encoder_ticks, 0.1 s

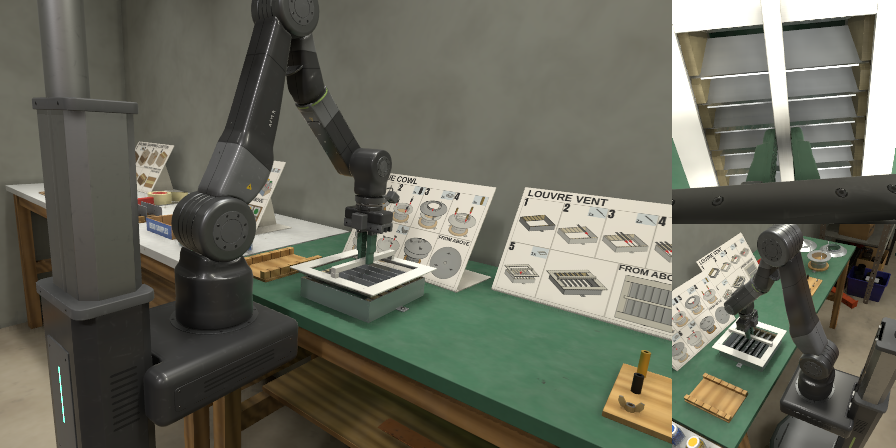R joints 5 28 108 0 44 -3, 423 -98 947, -1 0 -100, -3 -100 0, 14. Torso joints 483. Base. Camera -410 -669 1249, 76 61 -21, 63 -77 5
2105,2368,3280,2044,2549,2011,14,483,0,0,2048

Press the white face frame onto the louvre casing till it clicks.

2106,2368,3280,2044,2550,2010,0,483,0,0,2048
